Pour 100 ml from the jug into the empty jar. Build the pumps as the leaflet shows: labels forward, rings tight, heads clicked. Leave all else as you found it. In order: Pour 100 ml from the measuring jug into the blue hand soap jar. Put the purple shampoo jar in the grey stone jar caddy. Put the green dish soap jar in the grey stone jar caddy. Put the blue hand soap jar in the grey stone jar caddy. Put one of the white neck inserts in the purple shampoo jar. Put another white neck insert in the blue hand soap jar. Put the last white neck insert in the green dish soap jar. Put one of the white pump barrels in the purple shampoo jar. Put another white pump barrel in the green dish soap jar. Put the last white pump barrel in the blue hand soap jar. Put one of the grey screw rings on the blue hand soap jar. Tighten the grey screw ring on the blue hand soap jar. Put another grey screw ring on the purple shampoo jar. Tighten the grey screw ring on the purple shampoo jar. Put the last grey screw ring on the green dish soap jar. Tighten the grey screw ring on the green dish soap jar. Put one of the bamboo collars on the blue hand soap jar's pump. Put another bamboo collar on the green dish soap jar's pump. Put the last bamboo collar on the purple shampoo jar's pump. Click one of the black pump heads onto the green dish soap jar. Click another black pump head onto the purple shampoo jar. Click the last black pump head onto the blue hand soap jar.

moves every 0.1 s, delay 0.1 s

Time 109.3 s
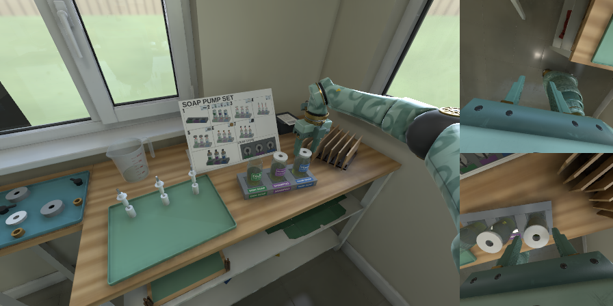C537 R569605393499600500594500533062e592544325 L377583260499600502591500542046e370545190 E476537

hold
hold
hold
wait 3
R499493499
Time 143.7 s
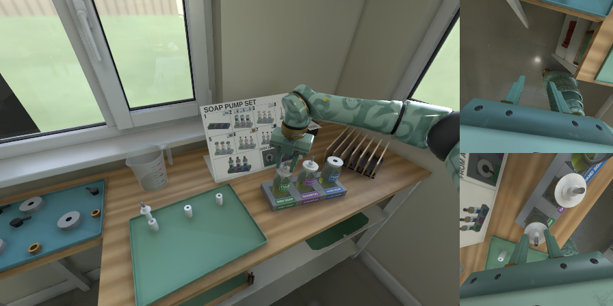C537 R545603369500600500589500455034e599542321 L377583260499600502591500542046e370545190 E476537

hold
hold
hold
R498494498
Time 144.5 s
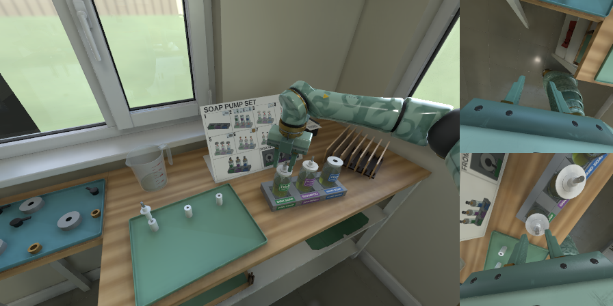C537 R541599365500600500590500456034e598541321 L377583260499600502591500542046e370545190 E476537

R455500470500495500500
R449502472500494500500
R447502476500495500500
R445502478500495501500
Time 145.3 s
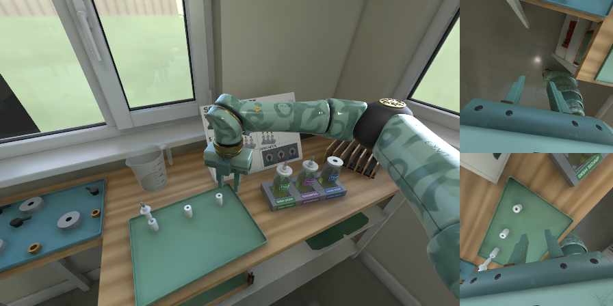C537 R497600345500600501596500471034e570543332 L377583260499600502591500542046e370545190 E476537

R443501488500495501500
R442501490500495501500
R442502491500495501500
R442502492500494501500
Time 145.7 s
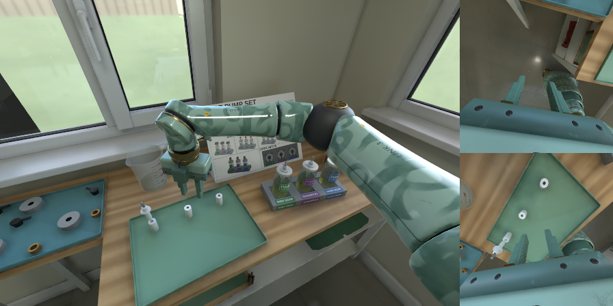C537 R472601340500600500598500478034e546544333 L377583260499600502591500542046e370545190 E476537

R443501492501494501500
R449501494501495501500
R458501496501496501500
R471501498
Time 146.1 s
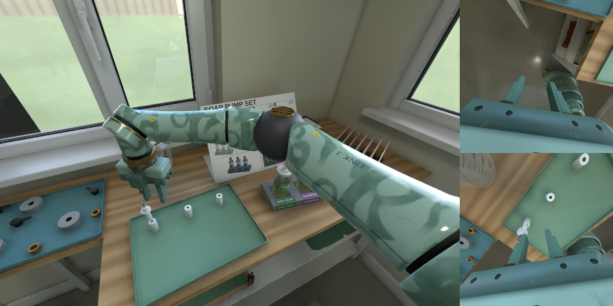C537 R449602337500600500599500486034e522544325 L377583260499600502591500542046e371545190 E476537

R482500499501499500500
hold
R498499500500499501500
hold
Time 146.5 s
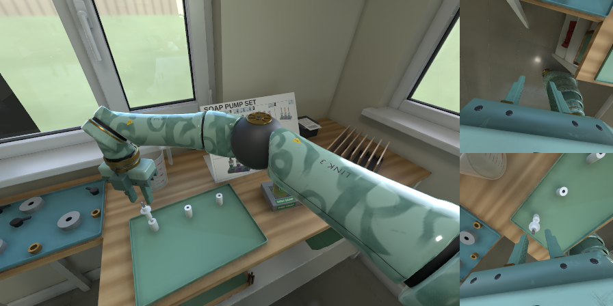C537 R442602336500600501599500487034e512544319 L377583260499600502591500542046e371545190 E476537

hold
hold
hold
hold
R501505501
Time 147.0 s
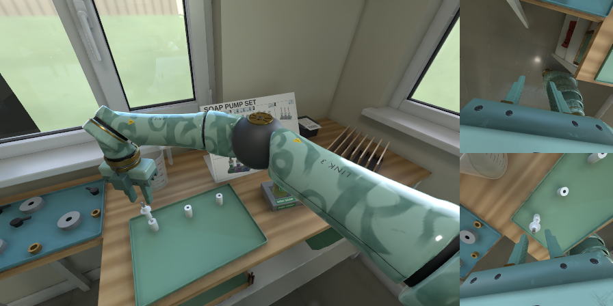C537 R442602336499600501599501488034e512544319 L377583260499600502591500542046e370545190 E476537

R501511501
R501518501
R501521500
R501519500
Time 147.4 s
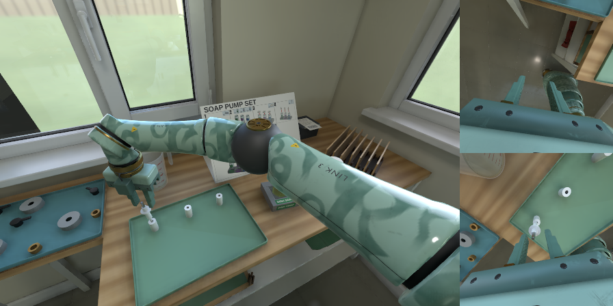C537 R442608337500600500599500488034e512547319 L377583260499600502591500542046e370545190 E476537

R500512500
R500506500
hold
hold
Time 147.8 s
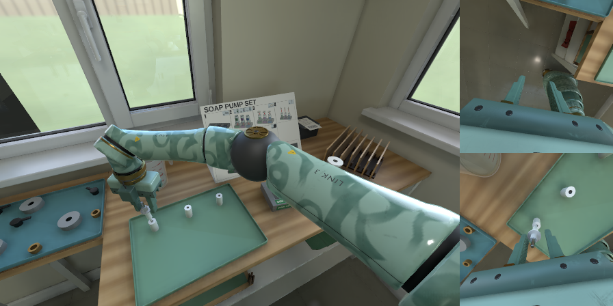C537 R442613337500600501599501488034e512550319 L377583260499600502591500542046e370545190 E476537

hold
R500499499500500500466
hold
hold
R501500500
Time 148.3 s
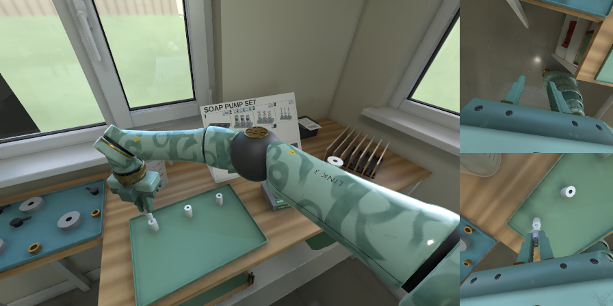C537 R442613337500600501599501488012e512550319 L377583260499600502591500542046e370545190 E476537

hold
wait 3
R500494500
R500485500
R501472499
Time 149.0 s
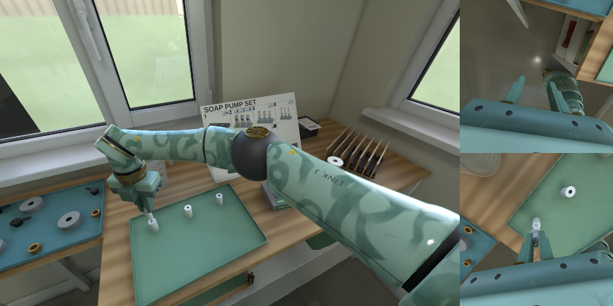C537 R442612337499600500599501488012e512550319 L377583260499600502591500542046e370545190 E476537

R504462500
R514458502
R526462503
R542472506
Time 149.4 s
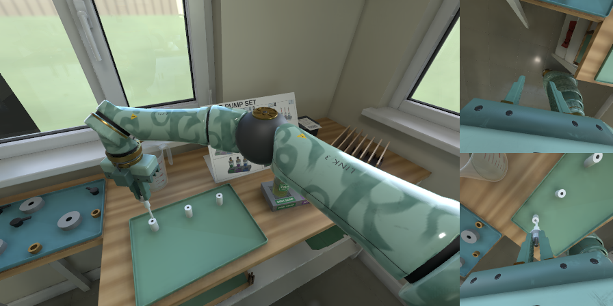C537 R445598337499600501599501488012e516541321 L377583260499600502591500542046e371545190 E476537

R554481508
R560487509
R562489509
R561490509
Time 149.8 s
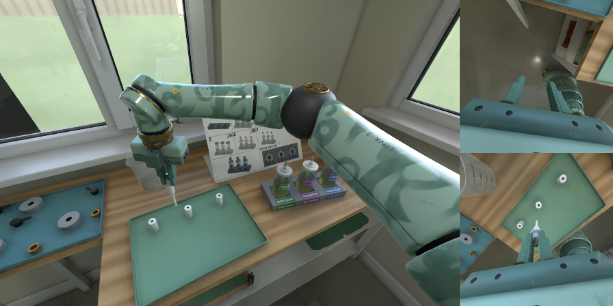C537 R465588340499600501599502488012e537535330 L377583260499600502591500542046e370545190 E476537

R561490509
R561490510
R561490511
R561491511
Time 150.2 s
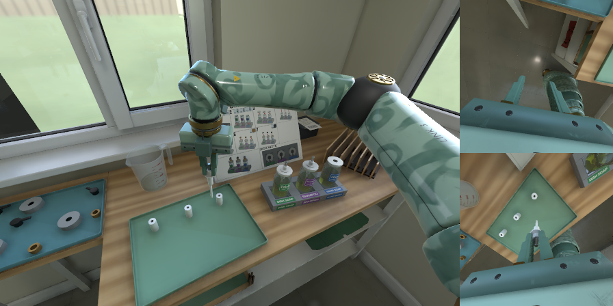C537 R488584344498600501599502488012e562532332 L377583260500600502591500542046e370545190 E476537

R560491512
R561490513
R560490513
R561490514
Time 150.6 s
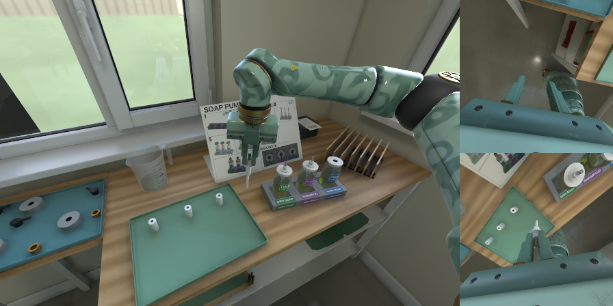C537 R516580350499600501599501488012e585531327 L377583260499600502591500542046e370545190 E476537

R560491515
R560491516
R559490517
R559490520500501499500
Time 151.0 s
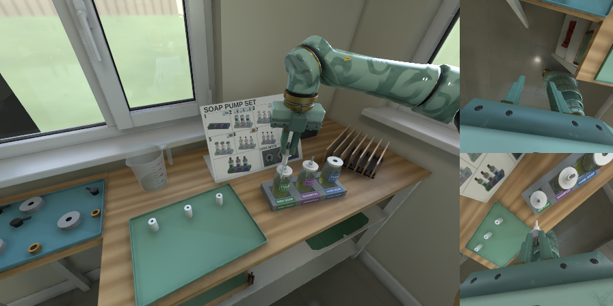C537 R538576355499600500599502488012e602531318 L377583260499600502591500542046e370545190 E476537

R558490521
R557490524
R556491526
R554493529
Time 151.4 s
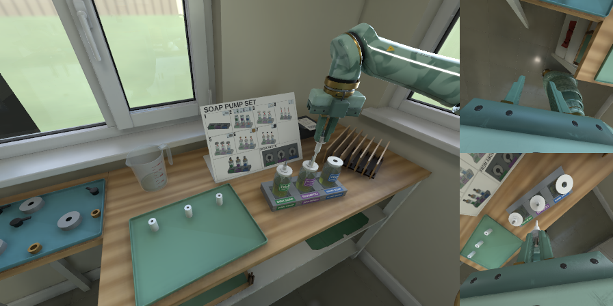C537 R566571365499600500599501487012e611531311 L377583260499600502591500542046e370545190 E476537

R551496531
R542506527
R531516521
R519519512
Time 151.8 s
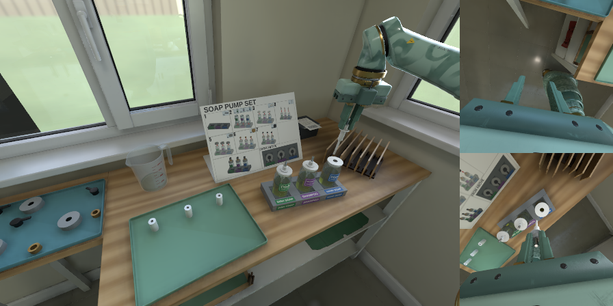C537 R587571377499600500599501487012e610530311 L377583260499600502591500542046e370545190 E476537

R509516505
R503509501500500499500
R500502500
hold
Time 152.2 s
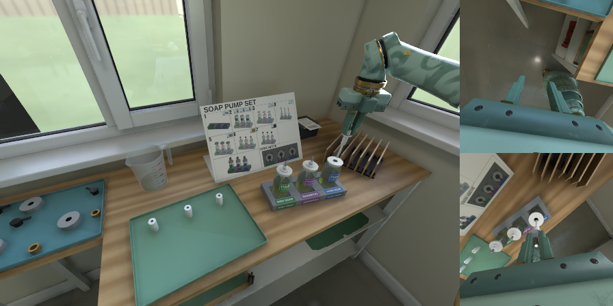C537 R592577380500600500599500487012e610532312 L377583260499600502591500542046e370545190 E476537

hold
hold
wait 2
R500505500500500501500
R500512499501500501500
